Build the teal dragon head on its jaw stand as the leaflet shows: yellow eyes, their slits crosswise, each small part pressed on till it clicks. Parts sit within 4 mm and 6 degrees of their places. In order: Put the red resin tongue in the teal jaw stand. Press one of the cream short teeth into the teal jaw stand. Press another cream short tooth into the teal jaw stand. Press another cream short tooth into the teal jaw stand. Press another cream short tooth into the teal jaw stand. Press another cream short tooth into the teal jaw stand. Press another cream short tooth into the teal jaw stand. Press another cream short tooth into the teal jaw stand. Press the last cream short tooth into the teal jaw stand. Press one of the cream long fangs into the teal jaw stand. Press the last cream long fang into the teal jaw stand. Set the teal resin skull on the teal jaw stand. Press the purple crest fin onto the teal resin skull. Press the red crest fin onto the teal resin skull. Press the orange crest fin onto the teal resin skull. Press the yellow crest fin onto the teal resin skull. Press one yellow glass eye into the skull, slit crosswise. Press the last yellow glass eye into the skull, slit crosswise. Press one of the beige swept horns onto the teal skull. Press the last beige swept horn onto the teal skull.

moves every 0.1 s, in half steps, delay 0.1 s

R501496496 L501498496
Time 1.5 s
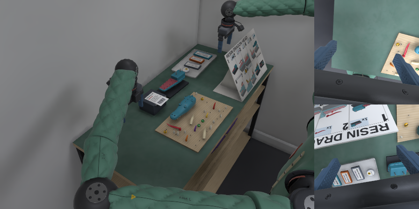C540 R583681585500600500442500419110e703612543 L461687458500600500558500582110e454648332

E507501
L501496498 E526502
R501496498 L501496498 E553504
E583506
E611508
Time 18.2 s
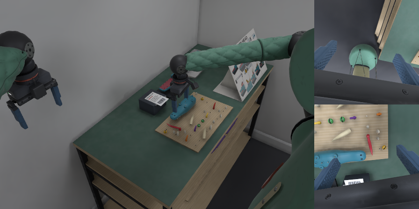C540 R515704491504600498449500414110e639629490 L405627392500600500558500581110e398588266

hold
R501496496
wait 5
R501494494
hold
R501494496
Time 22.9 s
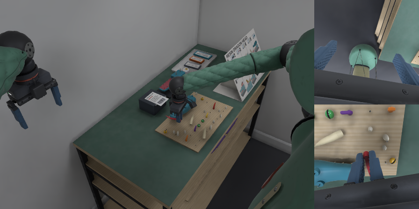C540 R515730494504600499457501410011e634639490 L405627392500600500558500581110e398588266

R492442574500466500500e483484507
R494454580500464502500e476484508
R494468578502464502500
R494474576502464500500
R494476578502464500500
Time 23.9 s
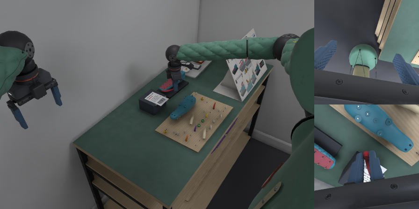C540 R511714539503600500529500404011e626633493 L405627392500600500558500581110e398588266

R494496576500464502500
R494498580502464500500e438510507
R493502582502464500500e428510507
R491504586502464502500
R492510590502464502500
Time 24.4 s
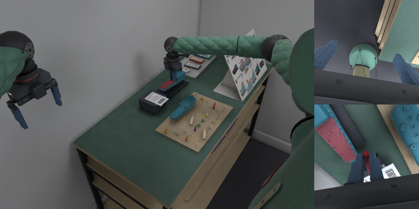C540 R509715562501600500560499420011e614635494 L405627392500600500558500581110e398588266

R493516594502466500500
R493522582502472500500
R495526558502480500500
R500518528502488500500
R501506508
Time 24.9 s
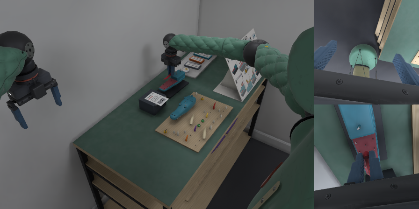C540 R507722582501600499577499436011e597639494 L405628392500600500558500581110e398588266

hold
hold
hold
hold
hold
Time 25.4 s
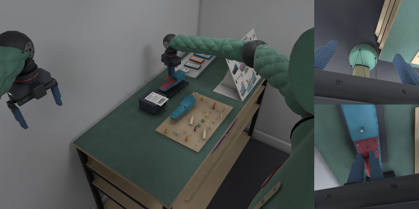C540 R507722582500600500577500436011e596639493 L405627392500600500558500581110e398588266

R498496498
hold
hold
hold
R503510494
R505526493500502502500
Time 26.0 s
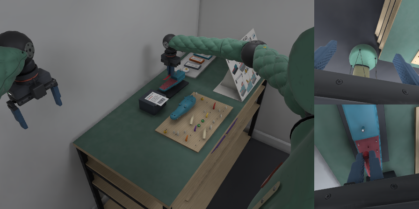C540 R507723582500600500577500436011e596640493 L405627392500600500558500581110e398587266

R503528492500504502500
R503520494
R503512494
R503504494
R501500496
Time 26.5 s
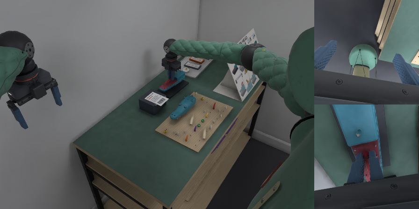C540 R508730581500600499576500435011e596643493 L405627392500600500558500581110e398588266

R501500496
R501502496
R500502498
R500502498
hold
